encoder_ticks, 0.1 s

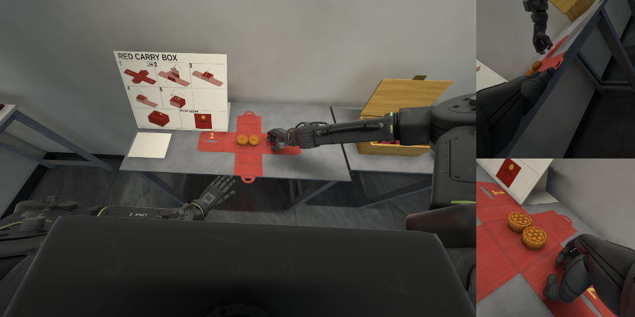R joints 88 42 -130 104 23 -23 97, 496 -120 798, -9 24 -97, 94 34 0, 12, tips 14 22 91, 14 57 92, 5 36 62, -8 34 56, -18 33 50. L joints 20 54 -94 132 -36 -55 79, 267 76 759, 23 -15 -96, -81 52 -28, 25, tips 47 -87 63, 23 -120 81, 4 -129 86, -15 -122 82, -33 -102 73. Torso joints 725. Base. Camera 117 3 1376, 47 2 -88, 4 -100 0
3050,2525,564,3231,2315,1789,3153,12,14,22,91,14,57,92,5,36,62,-8,34,56,-18,33,50,2279,2662,975,3545,1635,1419,2950,25,47,-87,63,23,-120,81,4,-129,86,-15,-122,82,-33,-102,73,725,0,0,2048

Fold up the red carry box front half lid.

3036,2517,571,3208,2315,1797,3150,12,14,22,91,14,57,92,5,36,62,-8,34,56,-18,33,50,2184,2581,987,3457,1492,1331,3050,25,47,-87,63,23,-120,82,4,-129,86,-15,-121,81,-34,-104,70,726,0,0,2048
